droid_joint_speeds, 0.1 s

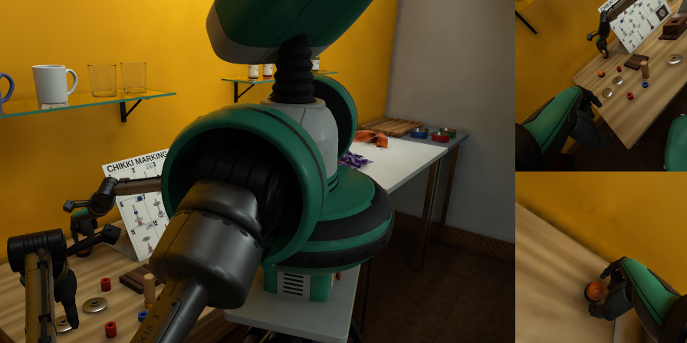R joints 51 18 -42 38 19 -44 44, 678 -276 37, 7 5 -100, 93 -36 5, 37, tips 15 11 124, 15 83 125, 6 43 74, -10 41 66, -22 39 60. L joints 7 58 -23 131 58 -60 9, 361 135 173, -5 -14 -99, -77 64 -5, 38, tips 14 -10 124, 15 -83 125, 7 -43 74, -10 -40 66, -22 -39 60. Torso joints 402. Base. Camera -145 659 660, 28 -91 -32, -95 -30 3

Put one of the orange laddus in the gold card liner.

[0.01, -0.05, 0.00, -0.13, -0.01, 0.09, -0.01, 0.66, 0.000, 0.000, 0.000, 0.000, -0.015, 0.000, 0.000, 0.000, 0.000, 0.000, 0.000, 0.000, 0.000, 0.000, 0.000, 0.00, 0.00, 0.00, 0.00, 0.00, 0.00, 0.00, 0.60, 0.000, 0.000, 0.000, 0.000, 0.000, 0.000, 0.000, 0.000, 0.000, 0.000, 0.000, 0.000, 0.000, 0.000, 0.000, 0.000, 0.000, 0.000, 0.00]
